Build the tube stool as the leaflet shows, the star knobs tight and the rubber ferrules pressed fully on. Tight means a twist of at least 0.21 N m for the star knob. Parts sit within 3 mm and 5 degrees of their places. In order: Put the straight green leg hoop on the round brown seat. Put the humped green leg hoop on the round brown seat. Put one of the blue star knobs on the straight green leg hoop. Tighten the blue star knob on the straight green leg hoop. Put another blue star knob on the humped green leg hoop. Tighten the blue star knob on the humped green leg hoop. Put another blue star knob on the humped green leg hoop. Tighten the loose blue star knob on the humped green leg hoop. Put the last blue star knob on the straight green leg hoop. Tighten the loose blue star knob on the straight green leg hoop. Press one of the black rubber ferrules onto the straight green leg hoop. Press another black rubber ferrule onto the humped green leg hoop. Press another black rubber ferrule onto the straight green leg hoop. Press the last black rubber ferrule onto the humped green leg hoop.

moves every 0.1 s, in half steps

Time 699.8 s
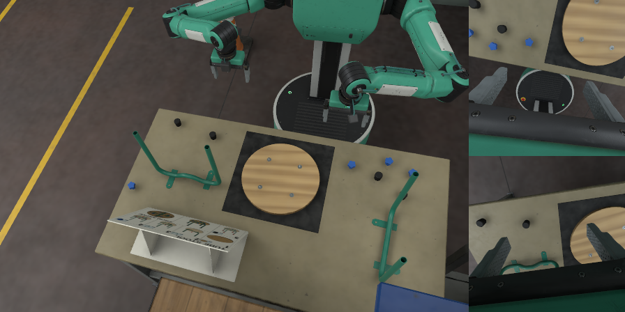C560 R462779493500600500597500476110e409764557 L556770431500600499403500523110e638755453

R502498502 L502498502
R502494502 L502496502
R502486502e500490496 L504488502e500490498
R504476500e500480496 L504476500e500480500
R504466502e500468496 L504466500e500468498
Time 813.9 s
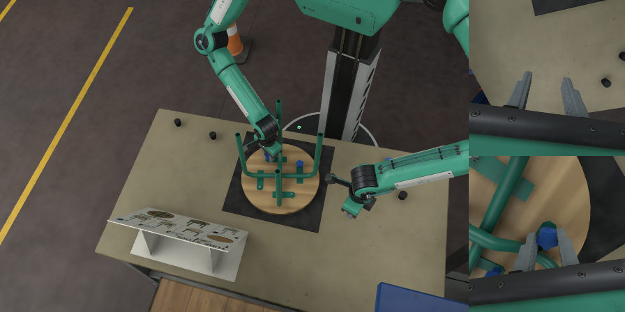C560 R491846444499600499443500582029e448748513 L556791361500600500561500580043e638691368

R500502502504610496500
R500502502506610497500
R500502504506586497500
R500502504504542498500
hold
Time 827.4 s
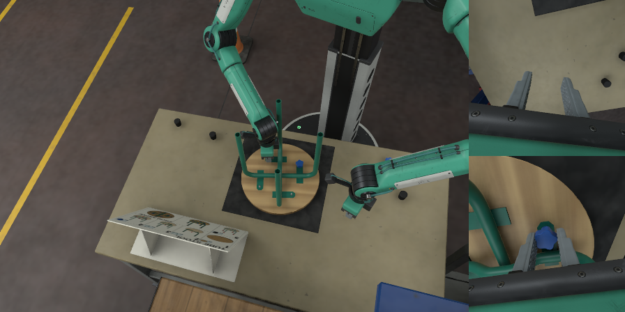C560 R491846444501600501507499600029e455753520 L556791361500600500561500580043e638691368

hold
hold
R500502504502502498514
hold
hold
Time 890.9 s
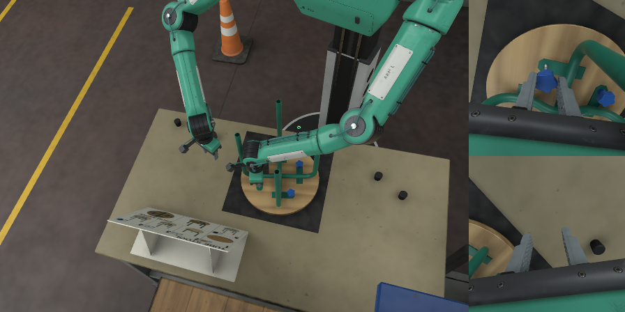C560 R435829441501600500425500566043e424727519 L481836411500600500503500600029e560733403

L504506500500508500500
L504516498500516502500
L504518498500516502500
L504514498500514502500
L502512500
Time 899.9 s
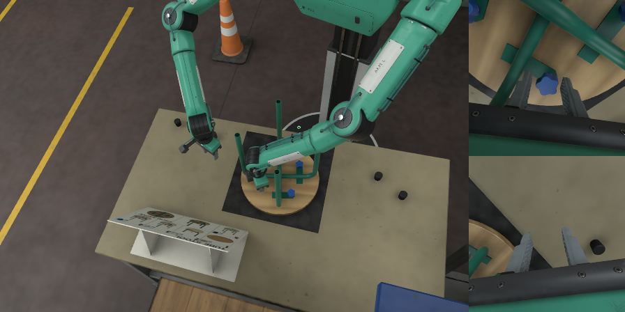C560 R435829441501600500425500566043e424727519 L481845411498600501529502404043e554731406

hold
L502498500
L502498500500492500500
L502496500502454498500e493500507
L502496500502414496500
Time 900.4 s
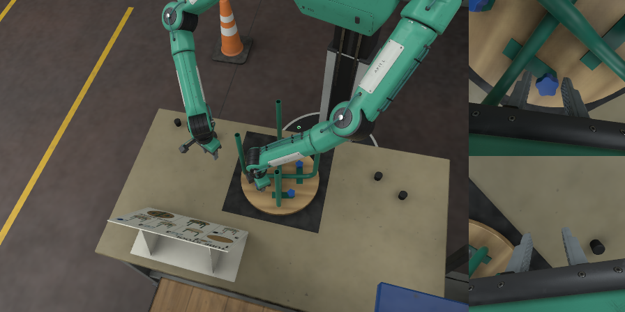C560 R435829441501600500425500566043e424726519 L481845410498600502550503413043e554731407

L500496500500392496500
L502498502500388496500
L502496500500388496500e497506506
L504498500498390496500
L502498500494390495500
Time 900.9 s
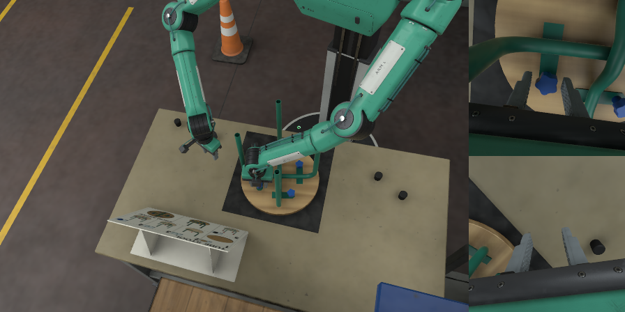C560 R435829441501600500425500566043e424727519 L481845410499600500600501497043e555732408

L504498500495388493500
L502496500498388496500e495504514
L502496498500388500500
L502498498502388502500
L504498500504388504500e514510499
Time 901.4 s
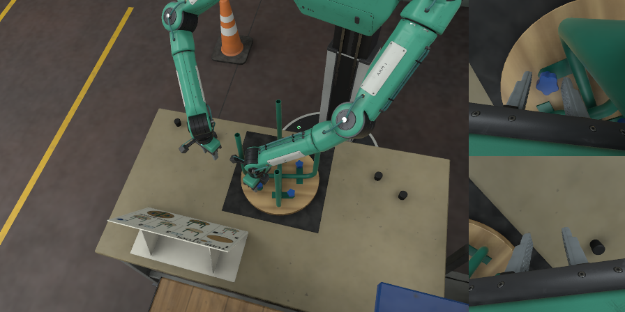C560 R435829441501600500425500566043e424727519 L481845410500600501554500584043e556735409

L504498500504388502500
L504496498504388500500
L504496502502390498500e506510505
L504496502502390498500
L502498500502388496500
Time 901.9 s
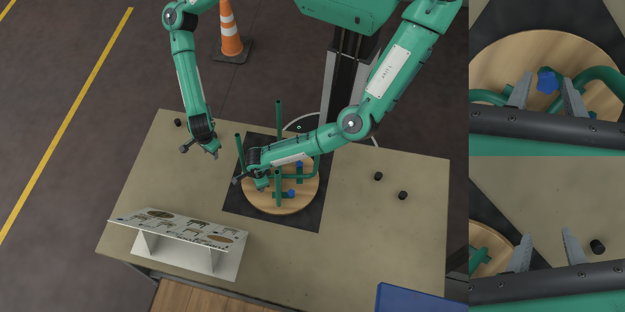C560 R435829441501600500425500566043e424727519 L481845410498600502466498594043e560737409

L504498500502392496500e501508512
L502498502502422498500
L504498500500454500476
L504498500500480500500
hold
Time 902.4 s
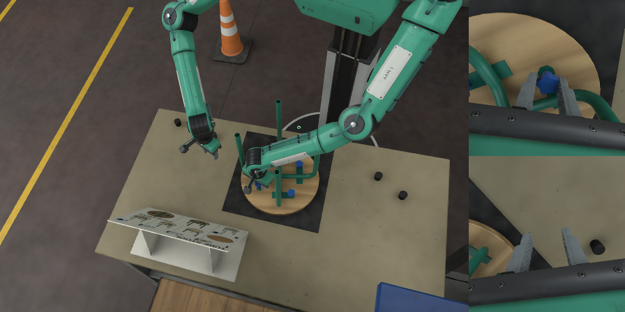C560 R435829441501600500425500566043e424726519 L481845410498600502418497557029e561739411

hold
L502498500500508500500
L502498500500546502500
L502498500498590504500
L502500500498612504500e486486495
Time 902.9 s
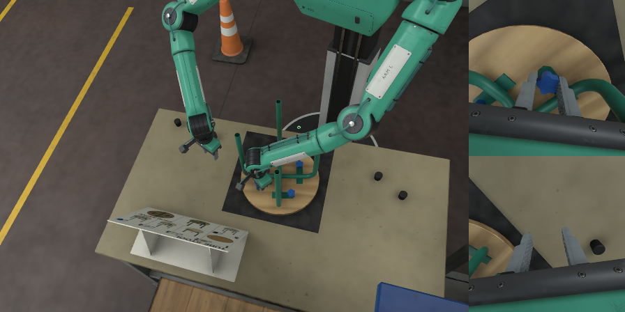C560 R435829441501600500425500566043e424727519 L481845410498600502441498580029e560738410

L502500500498616504500
L502500500497614506500
L502500500498614504500
L504502500496616502500e481488504
L504502500496616500500
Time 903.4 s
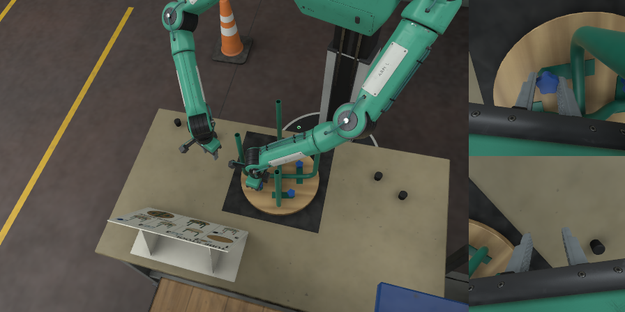C560 R435829441500600500425500566043e424726519 L481845410499600501541499591029e557735409

L504502500494616497500
L504502500494614497500
L504502502498614502500e488492501
L504502502502616504500
L504502502503616506500
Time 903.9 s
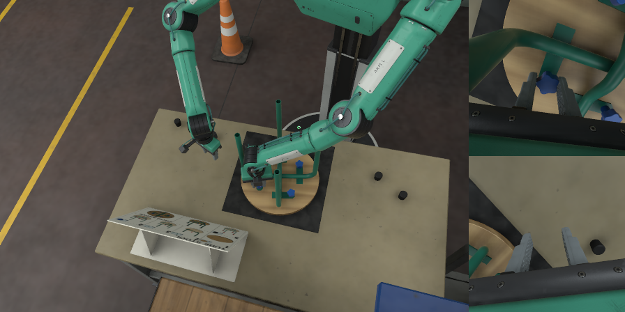C560 R435829441501600500425500566043e424727519 L481845410501600499600499509029e554733409

L504502502505614509500
L506502503503614508500e501496494
L506502503501616508500
L506502503499616506500
L506502503501608506500
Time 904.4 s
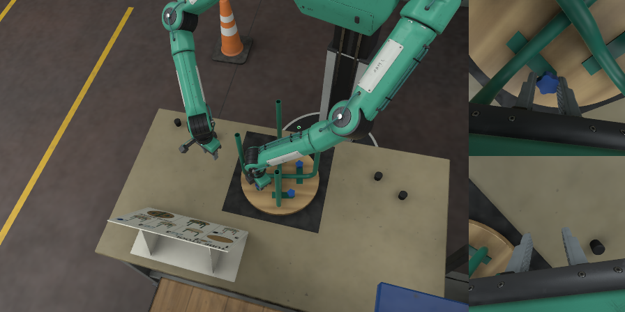C560 R434829441501600500425500566043e425726519 L481845411499600501548501412029e554731408

L506502503502568504500
L506502503502526504500
hold
hold
L506502503502498502515
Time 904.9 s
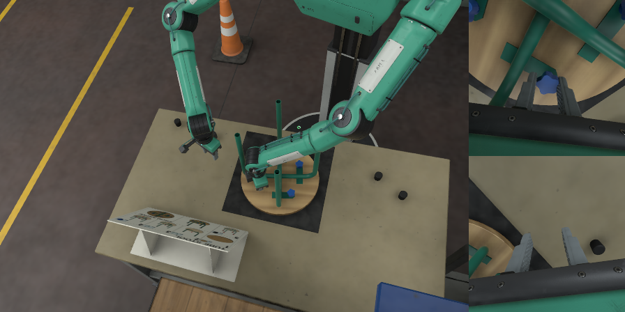C560 R435829441501600500425500566043e425726519 L481845411499600501529501404029e554731407

L506502503502498502513e496500502
hold
L500496500
L502496502502492500500
L502496502502456498500
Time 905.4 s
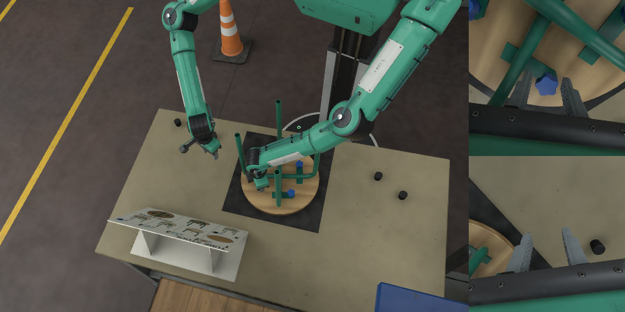C560 R435829441501600500425500566043e424726519 L481846411498600502531502405042e554731407

L502498502502416498500
L502498500500394498500
L502496498500390496500e499504506
L502496500500390496500
L502498500499390494500
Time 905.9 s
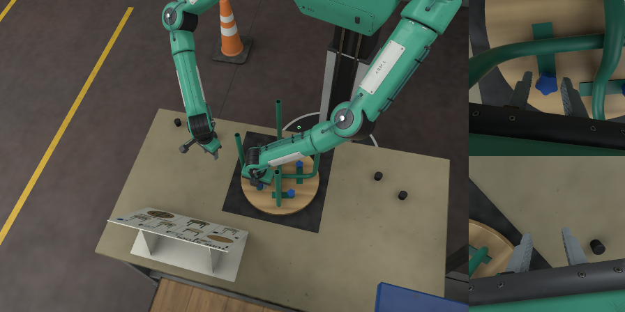C560 R435829441501600500425500566043e424726519 L481845410499600501597502475042e555732407

L504498500497390494500e492506515
L504496500495390493500
L502496498496390498500
L502498500498390500500e501506508
L504498498502390502500
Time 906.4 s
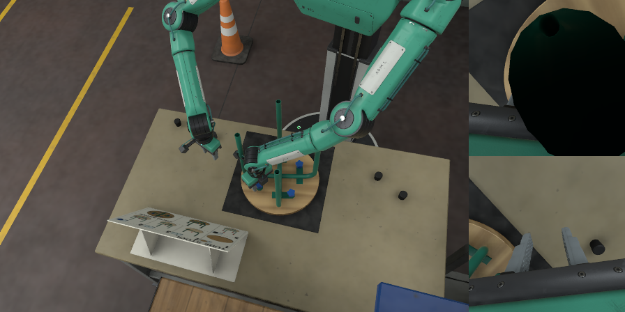C560 R435829441501600500425500566043e424726519 L481845410501600499579500562042e555734410

L502496500504390504500
L504498500504390502500
L504498500504390500500e508508503
L504496500504390498500
L502496500502390498500
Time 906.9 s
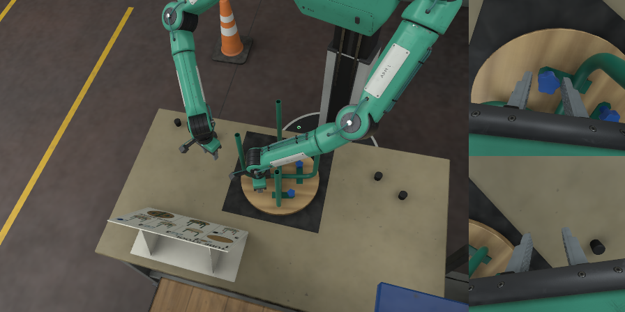C560 R435829441501600500425500566043e424727519 L481845410498600502479498598042e559736409

L504498502502390498500
L504498502502396498500e503508508
L504496500502422498500
L502496500500454498477
L502498500500480500500
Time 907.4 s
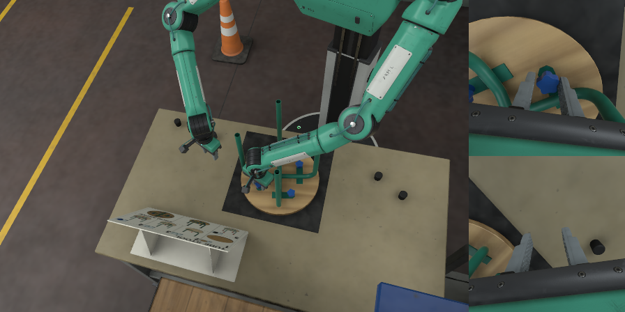C560 R435829441500600500425500566043e424726519 L481845410498600502422497563034e561739410

hold
hold
L504498500500508500500
L504500500500546502500
L502500500500588504500
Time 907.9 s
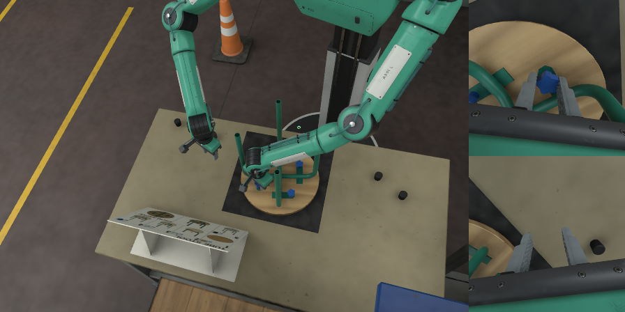C560 R435829441501600500425500566043e424727519 L481845410498600502436498577029e560738410

L502500500498610504500e486488497
L502502500497614506500
L504502500498614504500
L504502500498614504500e486492501
L504502500496614502500
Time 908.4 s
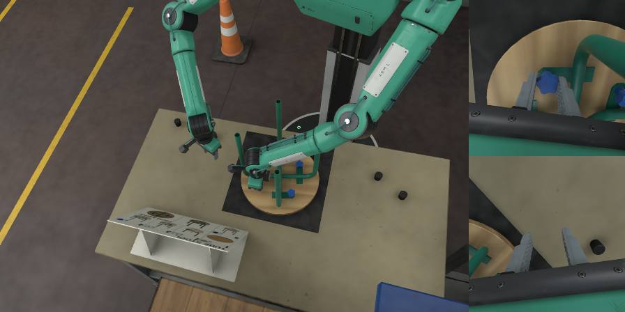C560 R435829441501600500425500566043e424727519 L481845410499600502524498597029e558736409

L504504500494614499500
L504504500494614497500
L504504500496614498500e479490510
L504504502498614502500
L504504502502614504500
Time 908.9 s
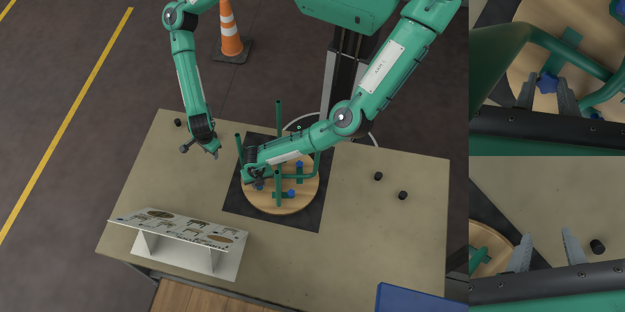C560 R435829441501600500425500566043e424727519 L481845410501600499598499518029e554733409

L504504502503614506500
L506504503503614508500e501494494
L506504503503614508500
L506504503501614506500
L506502503501614506500
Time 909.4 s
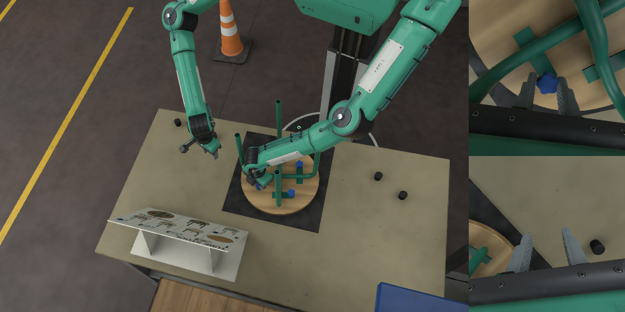C560 R435829441501600500425500566043e425726519 L481845411499600501565501424029e554731408

L506502503501606506500e496496498
L506502503501568506500
L504502502502526504500
hold
hold
L504502502502500502514
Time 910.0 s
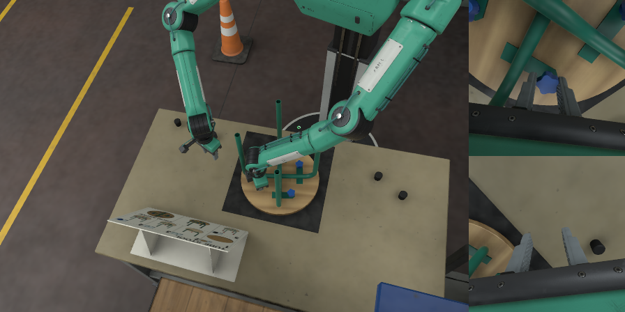C560 R435829441501600500425500566043e424727519 L481845411498600501529501404029e553730407

hold
hold
hold
L504498502502492500500
L502498500502454498500
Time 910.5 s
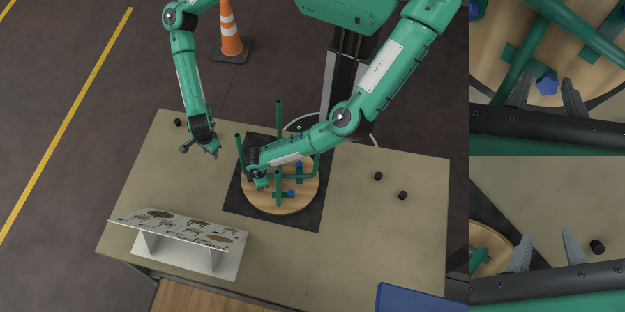C560 R435829441501600500425500566043e424726519 L481846411498600502531502405043e554731407

L502496500500414498500
L502496500500394498500
L502498500500390496500e499504508
L502498498500388496500
L502496500499390494500
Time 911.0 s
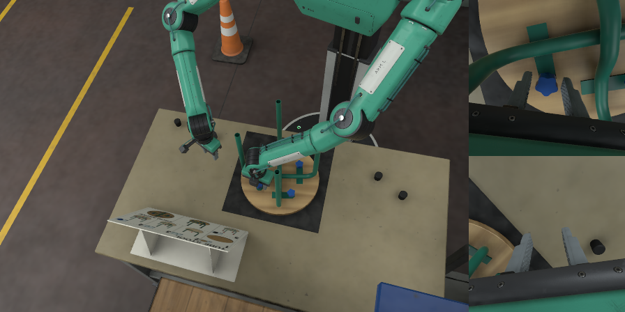C560 R435829441501600500425500566043e424727519 L481846410498600501594502466043e555732408

L504498500497390494500
L502498500495390493500e488502519
L502496498496388498500
L502496498500388500500
L506498499502390502500
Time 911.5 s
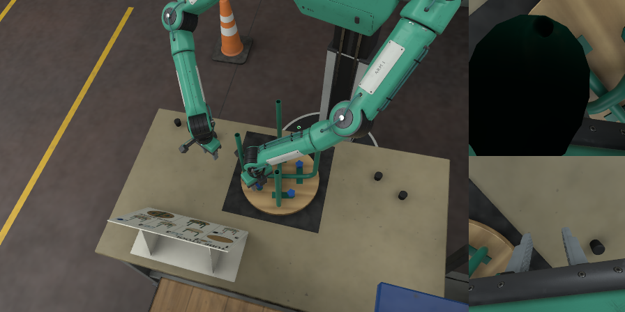C560 R434829441501600500425500566043e424727519 L481846410501600499578500563043e555734410

L504498500504390504500e512508499
L502496502504388502500
L502496500504388500500
L504498500504390498500
L504498500502390498500e504508504
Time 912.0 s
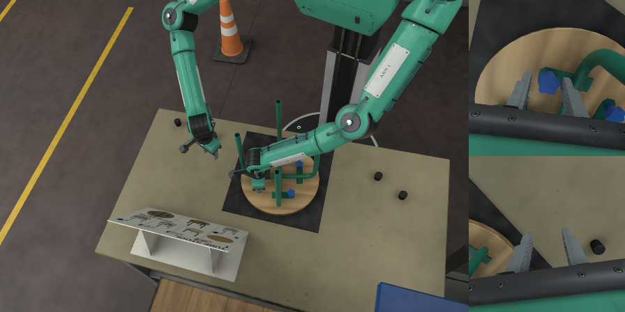C560 R435829441501600500425500566043e425726519 L481845410498600502487498599043e559737410

L504496502502390496500
L502496500502396496500
L504498500502422498500
L502498502500454500476
L504498502500480500500
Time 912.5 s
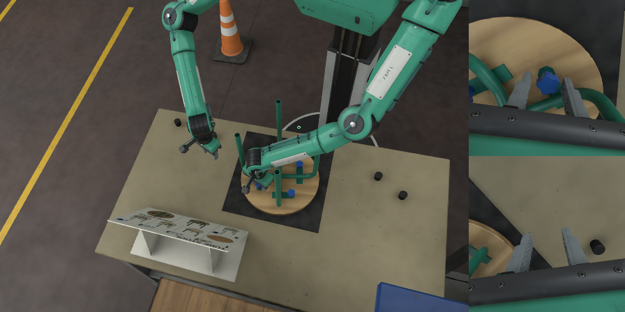C560 R435829441501600500425500566043e424727519 L481845410498600502421497561035e561739411

hold
hold
L504498500500508500500
L504498500498546502500e488490497
L504498500498588502500
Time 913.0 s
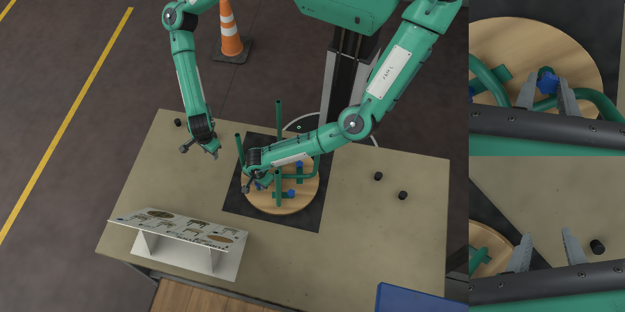C560 R435829441501600500425500566043e424726519 L481845410498600502428497569029e560738410

L502500500498610504500
L502500500497616506500
L504500500497616506500e488490497
L504500500498616504500
L504502500496616500500
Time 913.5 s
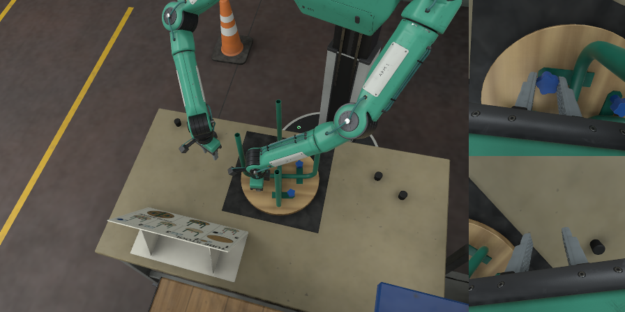C560 R435829441501600500425500566043e425726519 L481845410498600502512498599029e557735409

L504502500494616497500
L504502500494614497500e477490508
L504502500496614500500
L504502500498616502500
L504502502502616504500
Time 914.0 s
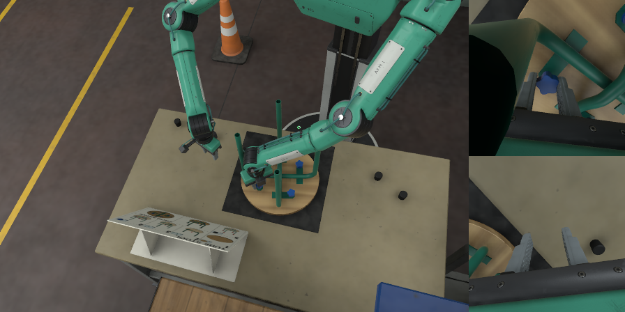C560 R435829441501600500425500566043e424727519 L481845410501600499596499529029e554733410

L504502502503614506500e498492496
L504502502505614509500
L504502502503614508500
L506502503501614508500
L506502503501616508500e498494496
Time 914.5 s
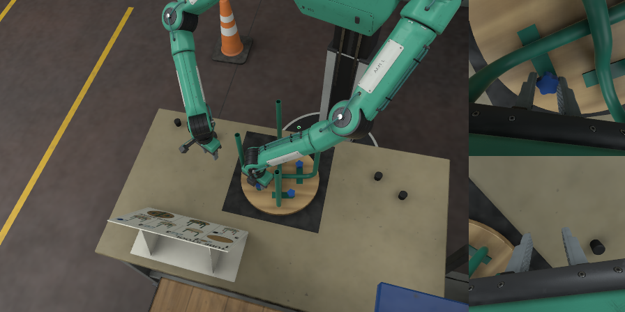C560 R435829441501600500425500566043e424727519 L481845411500600501573501431029e554732408

L506502503501608506500
L504502502502568504500
L504502502502526504500
hold
hold
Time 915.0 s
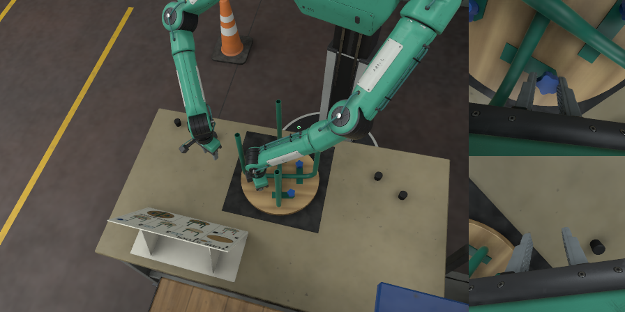C560 R435829441501600500425500566043e425726519 L481845411499600501528501404029e553731407

L504502500502500502515
L504502500502498502513
L504502500502498502500
hold
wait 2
L504500502
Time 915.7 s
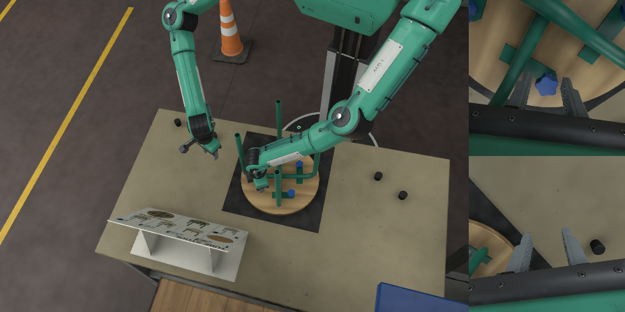C560 R435829441501600500425500566043e425727519 L481846410498600501529502404042e553731408

hold
L502496502500492502500
L502496502502456500500
L502496500502414498500
L502498500502394496500e497504508
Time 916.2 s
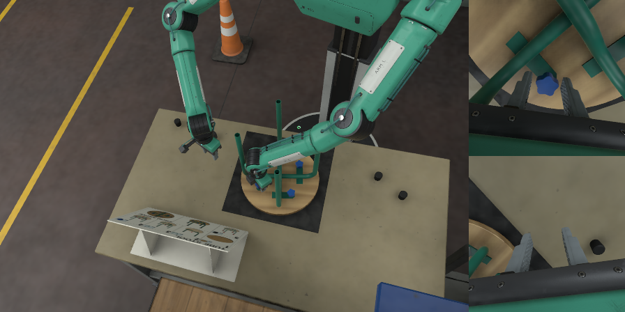C560 R435829441501600500425500566043e424726519 L481846410498600502566503425042e555732407

L502498500500390496500
L500496500498390496500
L502496500499390494500
L504498500497390494500e492506515
L504498500495390493500
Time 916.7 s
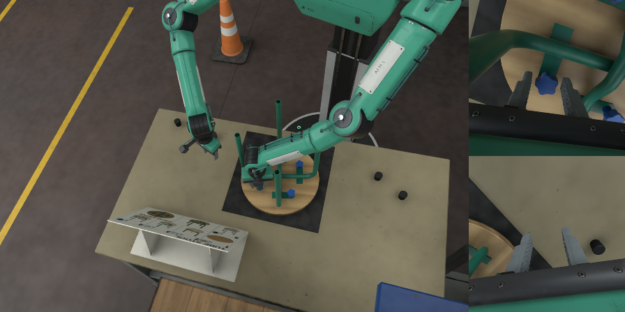C560 R435829441501600500425500566043e424727519 L481846410501600499599499516042e554733409

L502496498496390498500
L504496498500390500500e504506504
L504498498502390502500
L502498500504388504500
L504498502504388502500e512510499
